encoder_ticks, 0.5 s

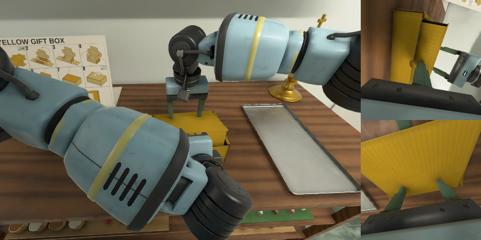R joints 137 18 -102 76 -78 84 59, 601 -84 114, 8 -1 -100, 4 100 0, 80. L joints 140 -6 -110 116 -136 97 35, 478 -76 110, 88 -3 -47, 47 -2 88, 0. Torso joints 339. Base. Head -8 41. Camera 219 -12 428, 74 -11 -66, -14 -99 0
3609,2248,884,2918,1160,3004,2725,80,3638,1981,796,3365,501,3147,2449,0,339,0,0,2048,1954,2519

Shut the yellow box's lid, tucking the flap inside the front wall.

3590,2249,873,2931,1150,2987,2734,80,3654,1971,833,3408,535,3198,2466,0,339,0,0,2048,1953,2519
